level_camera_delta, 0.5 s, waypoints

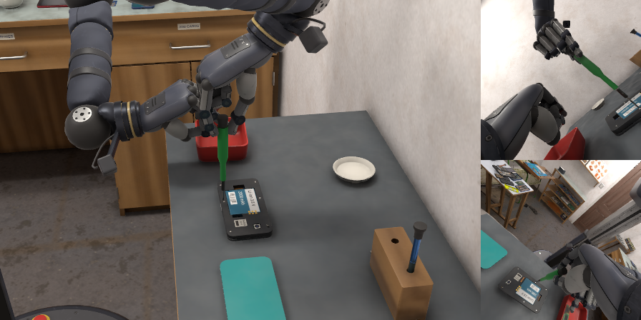R -26 464 781, -5 100 2, -97 -5 -25, 1, tips 16 37 124, 16 62 125, 7 45 63, -10 43 56, -22 42 51. L -29 528 894, 85 49 20, -51 86 5, 0, tips 21 -44 81, 17 -48 124, 6 -44 74, -10 -40 66, -23 -38 60. Base. Camera 1489, 0 56 83, 100 1 0

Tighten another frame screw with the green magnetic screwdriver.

R501501501500500500499t502517494i502482493m500500500r500499500l501499501 L500500500t500500500i500500501m500500501r500500500l500500500 B500500500
